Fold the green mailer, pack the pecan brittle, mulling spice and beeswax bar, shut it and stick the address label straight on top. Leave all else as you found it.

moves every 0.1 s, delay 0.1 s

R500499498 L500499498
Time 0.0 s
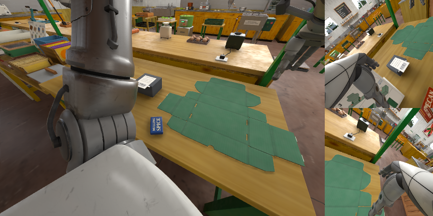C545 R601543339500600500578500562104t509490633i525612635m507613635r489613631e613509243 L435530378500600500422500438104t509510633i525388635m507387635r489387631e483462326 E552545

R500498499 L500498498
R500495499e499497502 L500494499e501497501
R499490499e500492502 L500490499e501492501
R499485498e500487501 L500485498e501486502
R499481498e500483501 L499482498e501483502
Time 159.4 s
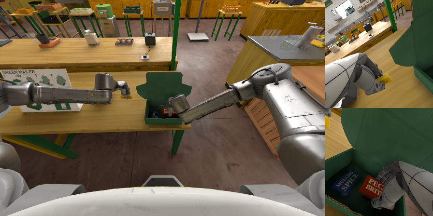C552 R511653362490599501500499600052t512513634i525581636m506582636r489583631e596564326 L441632378511599501500501400010t516467634i525443636m507440635r488439631e368553301 E500552

R501523499t502516498 L504499471t501484495
R501514499t502516499 L503500471t501484496
R501506499t502516499 L503500471t501484496e494500492
Rt502516498 L503500471t501484496e494499492
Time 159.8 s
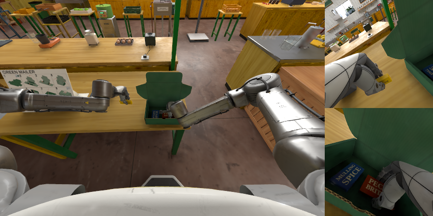C552 R511660362490599501500499600052t512513634i525581636m506582636r489583631e596570325 L442633367511599501500501400010t516468635i525443636m507440635r488439631e364554296 E500552

Rt502516498 L504500471t501484495e494500492
R501499499 L503500475t501484495
L502500485t501484495
Lt501484495
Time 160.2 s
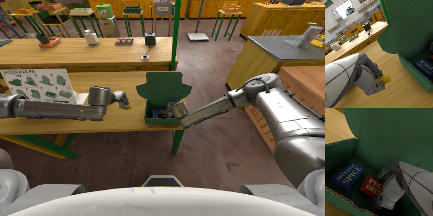C552 R511660362490599501501499600052t512513634i525581636m506582636r489583631e596570325 L443633358511599501500501400010t516467634i525443636m507440635r488439631e362554293 E500552

Lt501484495
Lt501484496
Lt501484496
Lt501484496
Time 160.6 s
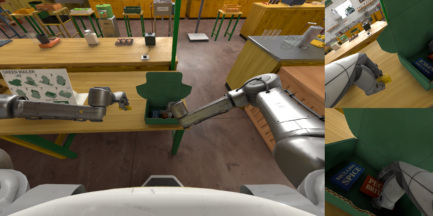C552 R511660362490599501501499600052t512513634i525581636m506582636r489583631e596570325 L443633358511599501500501400010t516468635i525443636m507440635r488439631e362554293 E500552

Lt501484495
Lt501484495
R502499499 Lt501484495
Lt501484495
Lt501484495
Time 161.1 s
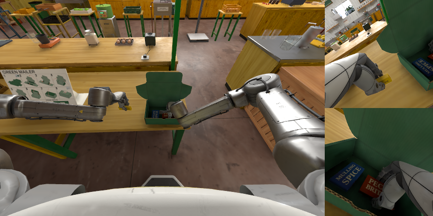C552 R512660362490599501501499600052t512513634i525581636m506582636r489583631e596570325 L443633358511599501500501400010t516467634i525443636m507440635r488439631e362554293 E500552

Rt501514499i499493499m500496499 Lt501484495
R500499499t501506500i500497500m500498500r500499500 Lt501484496
Rt500499500i500501500m500501500r500501500 Lt501484496
Lt501484496
Ri500501500m500501500r500501500 Lt501484495
Rt500499500i500501500m500501500r500501500 Lt501484495
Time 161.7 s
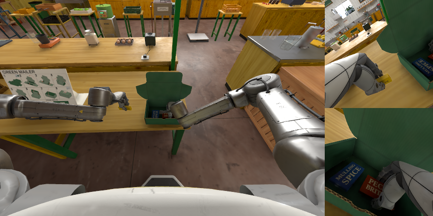C552 R512660362490599501501499600056t512511634i525583636m506583636r489584631e596570325 L443633358511599501500501400010t516468635i525443636m507440635r488439631e362554293 E500552

Rt500498500i500502500m500502500r500503500 Lt501484495
Rt499495500i500506500m500506500r500507500 Lt501484495
Rt500498500i500507500m500506500 Lt501484495
Rt500501500 Lt501484495
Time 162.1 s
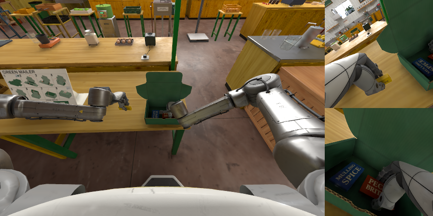C552 R511660362490599501501499600063t512508634i525587636m506588636r489589631e596570325 L443633358511599501500501400010t516467634i525443636m507440635r488439631e362554293 E500552

Rt500503500 Lt501484496
Lt501484496
Rt500502500 Lt501484496
Lt501484495
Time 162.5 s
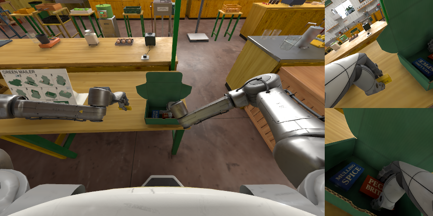C552 R512660362490599501501499600064t512510634i525591636m506590636r489591631e596570325 L443633358511599501500501400010t516468635i525443636m507440635r488439631e362554293 E500552

Lt501484495
R501498499 Lt501484495
R501484498500499500500e500486503 Lt501484495
R501466496500498500500e504473504 Lt501484496
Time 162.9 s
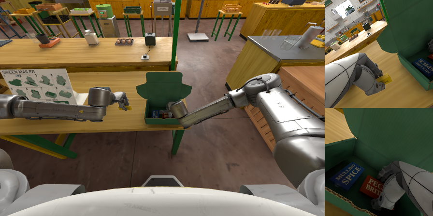C552 R512658362490599501500499600063t512511634i525591636m506590636r489591631e596568325 L443633358511599501500501400010t516467634i525443636m507440635r488439631e362554293 E500552

R501452492502495499500e511465502 Lt501484496
R502448486503491499500e513461500 Lt501484496m500501500
R503452480504486498500 Lt501484495
R503460475504483498500 Lt501484495
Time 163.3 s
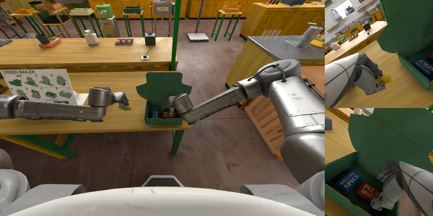C552 R512638357491599504488495599063t512511634i525591636m506590636r489591631e602553325 L443633358511599501500501400010t516467635i525443636m507440636r488439631e362554293 E500552

R503470473504481498500 Lt501484495m500502499
R504478472504481498500 Lt501484496
R504484473505481498500e517486491 Lt501484496
R504487475505481498500 Lt501484496
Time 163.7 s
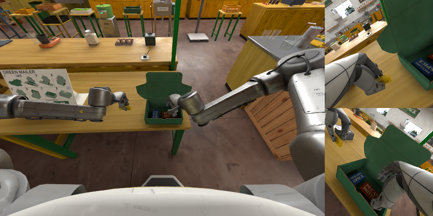C552 R513628347492599509462489592063t512511634i525591636m506590636r489591631e609546322 L443633358511599501500501400010t516467635i525443636m507440636r488439631e362554293 E500552

R504488479505481498500 Lt501484495
R505488483504481498500 L502498499t501484495
R507489488504481498500 L516499500t501484495
R508490493505481498500 L535499501t501484495
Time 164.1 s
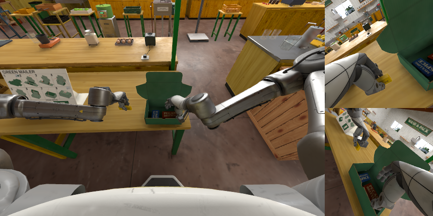C552 R515624340492599513441485579063t512511634i525591636m506590636r489591631e614543318 L443633358511599501500501400010t516467635i525443636m507440636r488439631e362554293 E500552

R509490498505481499500e516484486 L548500502t501484496e530517535
R510490503504482499500 L551499502t501484496e534515536
R511489507504482499500 L551498502t501484496e537514535
R511490510505481499500 L549499501t501484495e537514532
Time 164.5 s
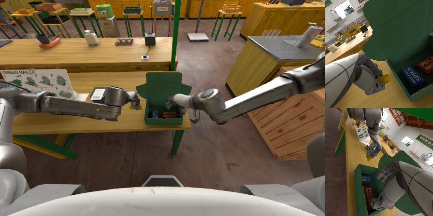C552 R518620341490598519420481557063t512511634i525591636m506590636r489591631e622535311 L464633359511599500500500400010t516467635i525443636m507440636r488439631e375562308 E500552

R512490515505481499500 L549499501501501500500t501484495e539513530
R513490520505482499500 L549500501t501484495e541512528
R513489524505482499500 L544504502t501484495e541513524
R513490525505481499500 L536511503t501485495
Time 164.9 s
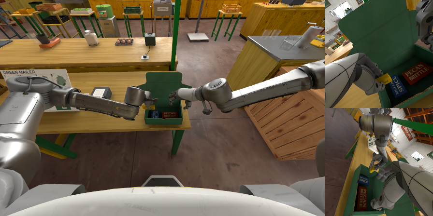C552 R523615349486596523407479531063t512511634i525591636m506590636r489591631e626529306 L484634360510599501499501400010t516467635i525443636m507440636r488439631e392567320 E500552

R513490525505481499500 L521525503t501485496
R513490523506482499500 L508538503t501484496
R513491521506482499500 L500540501t501484496e506525495
R513491520505482499500 L498533500t501484495e505518496
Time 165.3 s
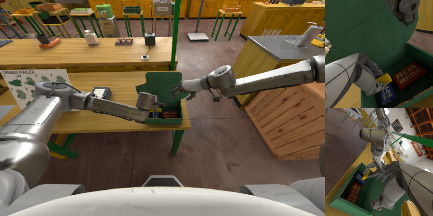C552 R528612358482595526403479507063t512511634i525591636m506590636r489591631e626528305 L490645361510599501499501400010t516467635i525443636m507440636r488439631e398574321 E500552

R514491519505481499500 L498523499t501484495
R515492518506481499500 L498517499t501484495
R515492516506482499500 L499508499t501485496
R515492514506482498500 L499503499t501485496
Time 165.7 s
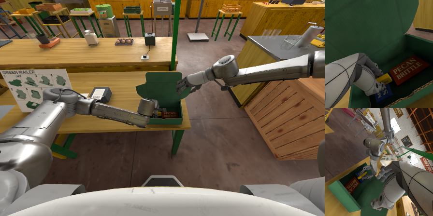C552 R534609367475593528404481479063t512511634i525591636m506590636r489591631e626529306 L490655362510599501499501400010t516467634i525443636m507440636r488439631e399581320 E500552

R515492513506482498500 Lt501484496
R516493512506482499500 Lt501484496
R516493510506482499500 Lt501484495
R516494509506482498500 Lt501484495
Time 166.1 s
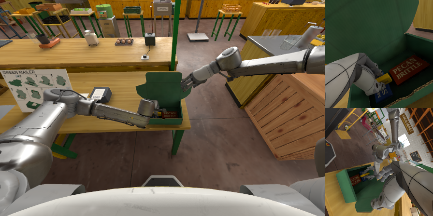C552 R542605373468590529414486450063t512511634i525591636m506590636r489591631e623530308 L490655362511599501499501400010t516467635i525443636m507440636r488439631e399581319 E500552

R515495509506482498500 Lt501484495
R514496510506482499500 Lt501485496
R512500511506482499500 Lt501485496
R510505512506482498500 Lt501485496
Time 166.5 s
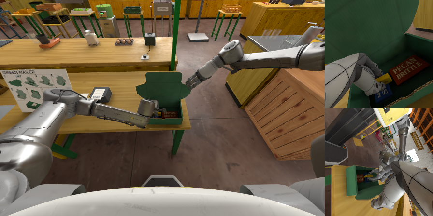C552 R548604377462588528431492428063t512511634i525591636m506590636r489591631e619532312 L490655362511599501499501400010t516467634i525443636m507440636r488439631e399581319 E500552

R504512511505486498500 Lt501484496
R498516510503491498500 Lt501484496
R496513506502496499500 Lt501484496
Lt501484495
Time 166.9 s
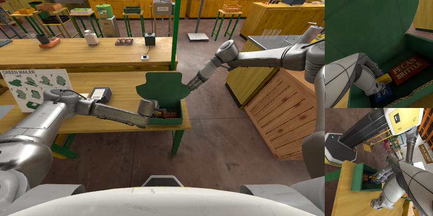C552 R549610382459587526442497418063t512511634i525591636m506590636r489591631e613537317 L490655362511599501499501400010t516467635i525443636m507440636r488439631e399581319 E500552

Lt501484495
R499498498 Lt501484495
Lt501485496
Lt501485496
Lt501485496
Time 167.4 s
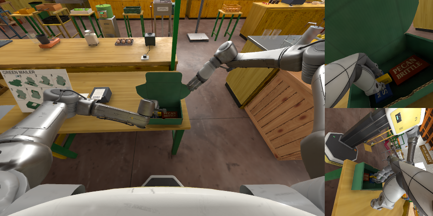C552 R548610382459587527442498419063t512511634i525591636m506590636r489591631e613537317 L490655362511599501499501400010t516467634i525443636m507440636r488439631e399581319 E500552

R498499499 Lt501485496
Lt501485496
Lt501485496
Lt501485496
Lt501485496
Rt500502500i500498500m500497500r500497500 Lt500491498i498507498m500501500
Rt501506500i500494500m500493500r500494500 Lt500498500i500501500m500501500r500501500
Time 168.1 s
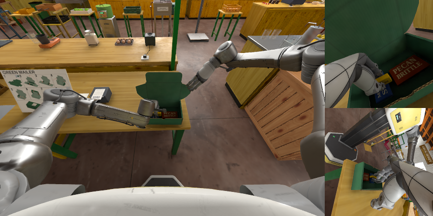C552 R548610382459587527442498419062t512511634i525590636m506590636r489590631e613537318 L490655362511599501499501400010t516468635i525442636m507440636r488439631e399581319 E500552

Rt501509500i500491500m500490500r500491500 Lt500501500i500499500m500499500r500499500
Rt502510500i500490500m500494500r500490500
Rt501504500i500494500m500494500r500495500 Li500499500m500498500r500498500
Rt500503500i500495500m500496500r500496500 Lt500501500r500498500
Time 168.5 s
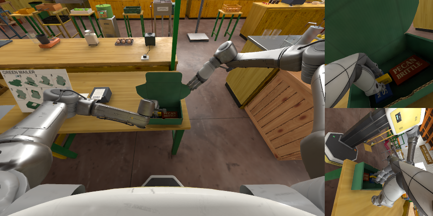C552 R548610382459587527442498419042t514521634i525579636m506580636r489580631e613537318 L490655362511599501499501400013t515469635i525441636m507439636r488438631e399581319 E500552

Rt501503500 Lt499504500i500496500m500496500r500496500
Rt500502499i500497499m500498499r500498500 Lt499507499i501485500m500490499r500491500
Rt501508499i499495499m500497499 Lt499508499i500485499m500488499r500490500
Rt500501500i500501500m500500499 Lt499504500i499490499m500491500r500491500
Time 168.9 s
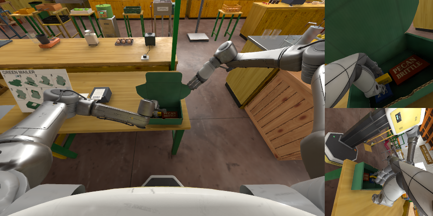C552 R548610382459587527442498419034t514525634i525575635m506576635r489577631e613537317 L490655361511599501499501400031t514476634i526428636m507429635r488429631e399581319 E500552

Rm500501500 Lt500500501
Lt500498500r500498500
Lt501497500
Lt500497500
hold
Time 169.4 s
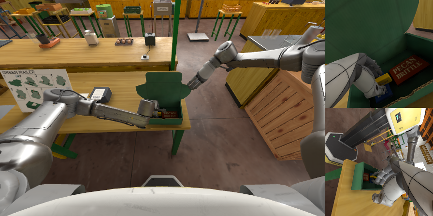C552 R548610382459587527442498419036t514525634i525577635m506577635r489577631e613537317 L490655361511599501499501400033t514474634i525425635m507425635r488425631e399581319 E500552

Lt500499500
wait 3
L499499499
hold
hold
L498482499500501500500t500501500r500499500
L497463499501503501500t500502500i500498500m500498500r500498500
R499499498 L495452499503508501500e488466505
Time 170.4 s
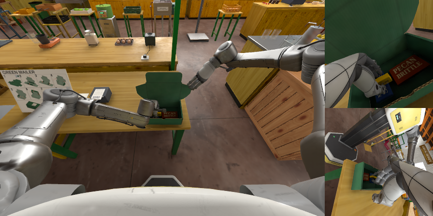C552 R548610382459587527442498419036t514525634i525577635m506577635r489577631e613537317 L489651361510599501498501400033t515474634i525425635m507425635r488424631e397577320 E500552

L494453498504513501500e483463502
Re494500504 L492463497505516502500e480468497
L491475497505518502500e479476493
L490485497505518502500e481483491
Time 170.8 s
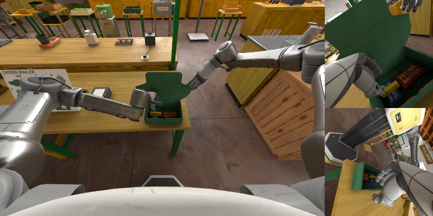C552 R548610382459587527442498419036t514525634i525577635m506577635r489577631e613536318 L487635361509599505482507402036t514475634i525423635m507423635r488423631e392566320 E500552

L490491497505518501500e481488489
L490495497506518501500e481491488
L490498497506519501500
L490499497506518502500
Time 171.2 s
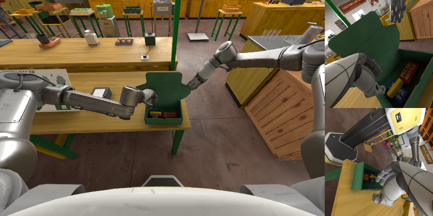C552 R548610382459587527442498419036t514525634i525577635m506577635r489577631e613536318 L483631360508599512454514412036t514475634i525423635m507423635r488423631e382560314 E500552

L490499498505518502500
L491499498505518501500
L491498498505518501500
L491498498506518501500
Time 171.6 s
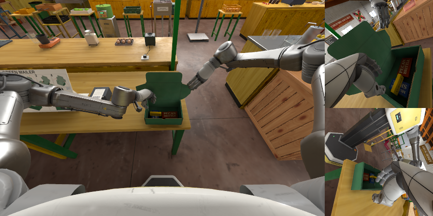C552 R548610382459587527442498419036t514525634i525577635m506577635r489577631e613536318 L479630360510598517433519429036t514475634i525423635m507423635r488423631e376557310 E500552

L491497499506518501500
L491497499505518502500
L491495499505519502500
L492494500505518501500
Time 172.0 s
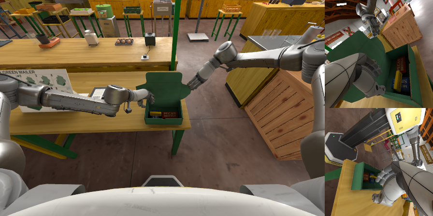C552 R548610382459587527442498419036t514525634i525577635m506577635r489577631e613536318 L476629360512597522416522451036t514475634i525423635m507423635r488423631e372552307 E500552

L492494500505518501500
L492494501506518502500
L493493501506518502500
L493492502505518502500
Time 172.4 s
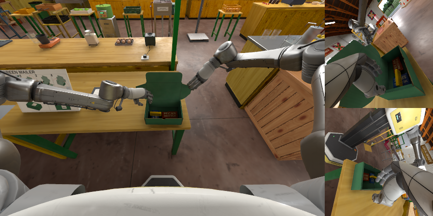C552 R548610382459587527442498419036t514525634i525577635m506577635r489577631e613536318 L473627361517595527406523476036t514475634i525423635m507423635r488423631e372545306 E500552

L492491502505518502500
L492490503505518502500
L492490503505518502500
L491489505505519502500e509488507
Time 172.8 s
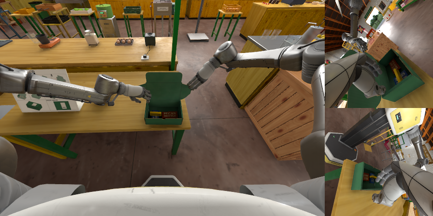C552 R548610382459587527442498419036t514525634i525577635m506577635r489577631e613536318 L470623362522593529402522503036t514475634i525423635m507423635r488423631e374537307 E500552

L491489506505519502500e509490507
L489488507505518502500e509490507
L489486508505518501500e509490507
L488485509505518501500
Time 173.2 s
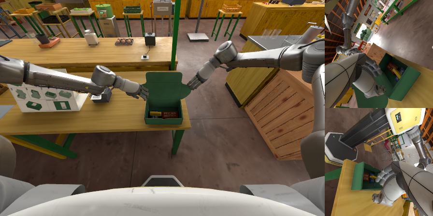C552 R548610382459587527442498419036t514525634i525577635m506577635r489577631e613536317 L466619365527591530407518531036t514475634i525423635m507423635r488423631e376532309 E500552

L488484510506518502500
L487483512506518502500
L486482514506518502500
L485482516505518502500
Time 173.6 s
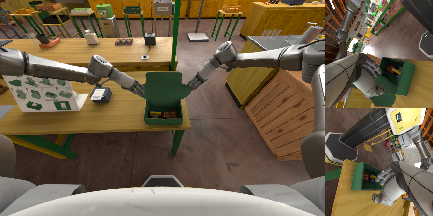C552 R548610382459587527442498419036t514525634i525577635m506577635r489577631e613536318 L461612370534589530418513556036t514475634i525423635m507423635r488423631e380529311 E500552

L486484517505518502500
L488488519506518502500
L491494519506517502500
L498504516504513502500
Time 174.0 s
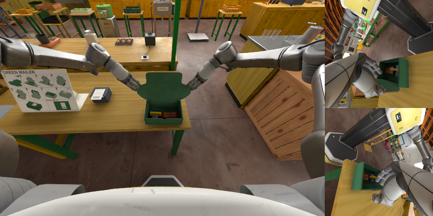C552 R548610382459587527442498419036t514525634i525577635m506577635r489577631e613536317 L456607376539588528433507574036t514475634i525423635m507423635r488423631e384528315 E500552

L504512512502507501500
L505511506501503501500
hold
hold
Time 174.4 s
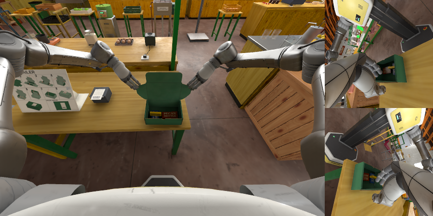C552 R548610381459587527442498419036t514525634i525577635m506577635r489577631e613536317 L456610382541588525443503582036t514475634i525423635m507423635r488423631e391532320 E500552

hold
hold
R496505500 L503505501
R492510500499499500500 L506510502
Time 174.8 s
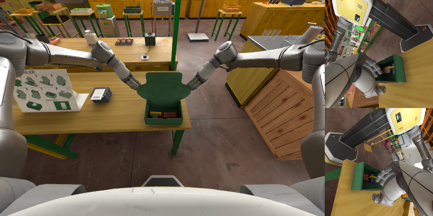C552 R548610382459587527442498419036t514525634i525577635m506577635r489577631e613537318 L456610382541588526443502582036t514475634i525423635m507423635r488423631e391533321 E500552

R490514500 L508514501
R490514500 L508514499
R491514499 L508514498
R492512497 L508512497
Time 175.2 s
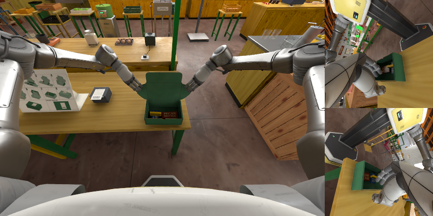C552 R544616382459588525443497418036t514525634i525577635m506577635r489577631e610541320 L459616383541588526443503582036t514475634i525423635m507423635r488423631e393537322 E500552

R495507497 L505508498
hold
R500499499
hold
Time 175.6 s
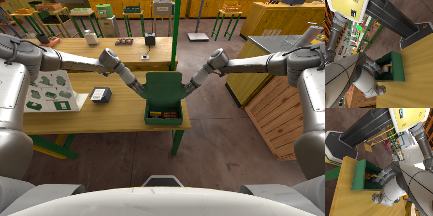C552 R542619382459588525443497418036t514525634i525577635m506577635r489577631e609542320 L461619383541588526443502582036t514475634i525423635m507423635r488423631e394538323 E500552

hold
hold
R501499499
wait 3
R500499497t500503500i500496500m500497500r500496500 L500499497t501495500i500503500m500504500r500504500
R499499496t501504500i500495500m500496500r500495500 L501499495t501494500i500504500m500505500r500505500e504498502
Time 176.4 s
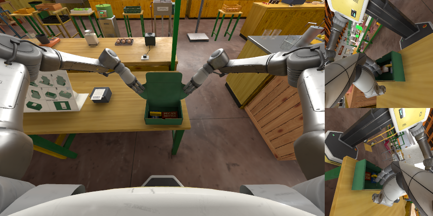C552 R543619382459588525443497418036t514525634i525577635m506577635r489577631e610542320 L461619383541588526443502582036t514475634i525423635m507423635r488423631e394538323 E500552

R499499495t501504500i500495500m500495500r500495500 L501498495t501494500i500504500m500505500r500505500e503500502
R499498495t501503500i500495500m500495500r500495500 L501498495t501495500i500504500m500505500r500505500e502500501
R499499495t500503500i500495500m500495500r500495500 L500499495t501496500i500504500m500505500r500505500
R498499495t500503500i500495500m500495500r500495500 L501499495t501495500i500504500m500505500r500505500
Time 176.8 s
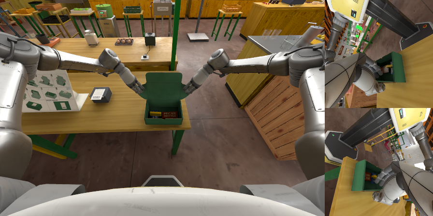C552 R542619380459588526443497418024t515529634i525570636m506570635r489570631e611542320 L461619381541588526443502582022t515468635i525429635m507430635r488430631e393536322 E500552

R499499495t501503500i500494500m500495500r500495500 L501499495t500500499i500505500m500505500r500505500
R499499495t500499500i500494500m500495500r500495500 L502499495i500505500m500505500r500500499
R499499495i500494500m500495500r500494500 L502499495i500505500m500505500r500499500
R499499495i500494500m500495500r500499500 L501499495i500505500m500505500
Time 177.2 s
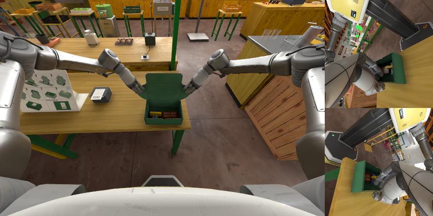C552 R542619379459588525443497418017t515530634i525563636m506564635r489564632e612541319 L462619380541588526443502582017t515469634i525435635m507437635r488433631e393536322 E500552

R499499496i500494500m500495500 L501499495t500501500i500505500m500506500r500499500
R499499496i500495500m500495500 L501499495i500505500m500506500
Rm500495500 Li500505500
Rt501508499i499496498m500500499r500498499 Lt500499500m500501500
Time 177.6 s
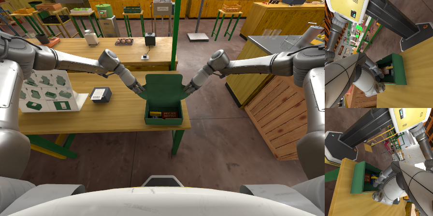C552 R542619378459588526443497418012t515528634i525556636m506557635r489564632e612541319 L462619378541588526443502582012t515470634i525441636m507444636r488431631e392535321 E500552

R499499498t502517496i498493496m500499498r500497499 Lt501488498i499504498m499503498r500501500
Rt501515496i498495497 Lt502477493i498509495m499506496r500502499
Rt501512497i499497499 Lt503472490i498512494m499508495r500503499
R499498498500501500500t500512497i499497499m500497499r500497499 L501499498t502477492i498508496m499510495r500503499
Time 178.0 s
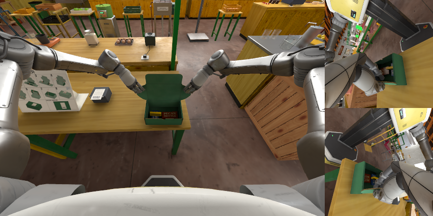C552 R542619377459588525443497418002t516536633i524550633m506557634r489564631e612541319 L462619378541588526443502582003t516465633i524448633m507444636r488432631e392535321 E500552

R497498496500507500500t501514495i499495498m500496498r500496499 L503498496500494500500t501479492i498507497m499513494
R495498494500513500500t501517494i499494497m500495498e509494493 L505498493500487500500t501478492i498508497m499514494
R493498491500517499500t501519493i499492496m499495497r500496498 L507498491500482500500t501478492
R492498491500519499500t501522492i498491496m499495498r500496498 L508498491500481500500t501477491r500501500
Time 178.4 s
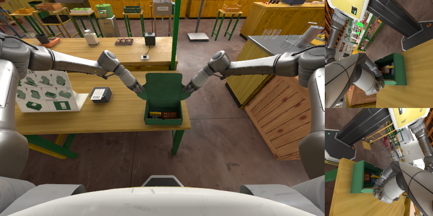C552 R541619376463588530433497426000t516536633i524549633m507556634r489562631e616538315 L463619377537588530434502575000t516463633i522450632m505445636r488435630e388533318 E500552

R491499492500519500500t501522492 L507499492500481500500t501476491i499508496
R492499493500519500500t502524491i497490496m500493497r500498499 L507499493500481500500t501476491
R492499493501519500500t502524491i497488495m500492497 L507499493500482500500t500477491r500501500
R492499492501519500500t502525491 L508499493501482500500t500477491
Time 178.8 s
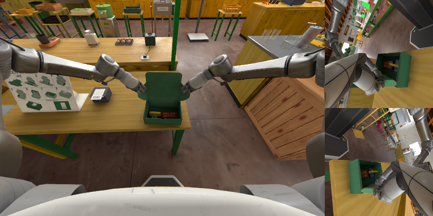C552 R538619374473588538416498446000t516537633i525548633m506555634r489561630e621535311 L466619375527588538416502555000t516463633i522450633m505446636r488436630e383531315 E500552

R491499493501519500500t502526490i496490495 L508499493501482500500t500477491
R491500493501518500500t502526490 L508499493501482500500t499477491
R491500494501518500500t502526490i497489495r500499500 L509500494501482500500t499477491i499509495r500501500
R491500495502518500500t502526490i499487494 L509500495502481500500t499477491
